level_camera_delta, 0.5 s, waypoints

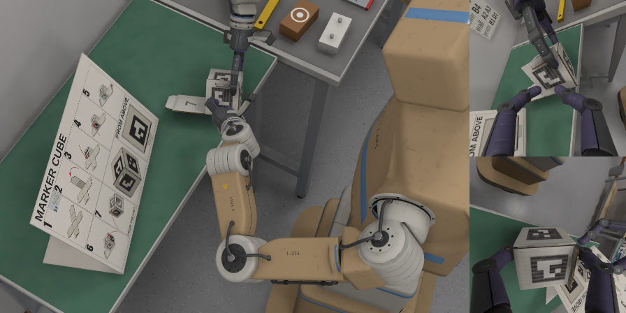R 2 1446 954, -10 78 -62, -11 -63 -77, 82, tips 0 -55 146, 0 43 146. L -29 1418 871, -18 62 77, 83 52 -22, 21, tips 0 19 146, 0 -18 147. Base. Camera 2398, 0 89 46, 100 0 0

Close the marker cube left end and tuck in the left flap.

R504498512502472501485t500527499i500460490 L455529492521442427501t500500500i500500500
